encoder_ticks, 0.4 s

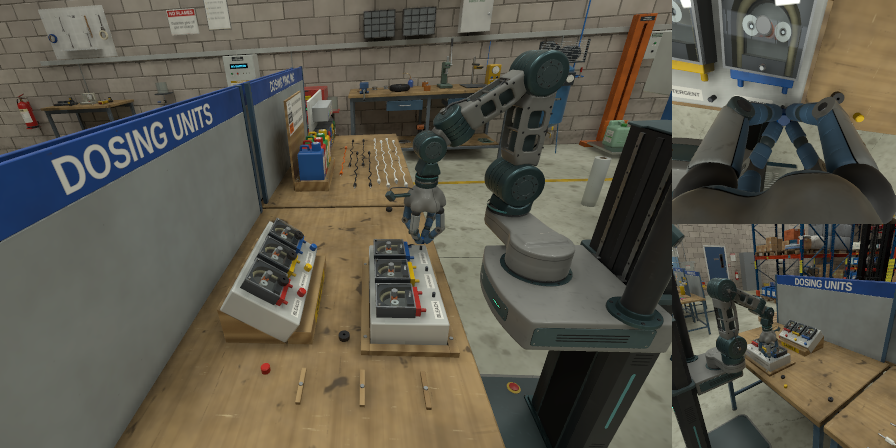R joints 83 -91 -9 139 1 50 133, 316 -133 119, 0 -1 -100, -58 -82 1, 14, tips 0 -17 156, 17 0 157, 0 16 157, -16 0 158. Torso joints 580. Base. Camera 473 723 612, 9 -88 -46, -100 -8 -5
2991,1007,1946,3628,2058,2616,3565,14,0,-17,156,17,0,157,0,16,157,-16,0,158,580,0,0,2048

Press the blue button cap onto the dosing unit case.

2990,1009,1952,3631,2052,2608,3568,0,0,-7,151,-3,0,146,0,-4,146,5,0,146,580,0,0,2048
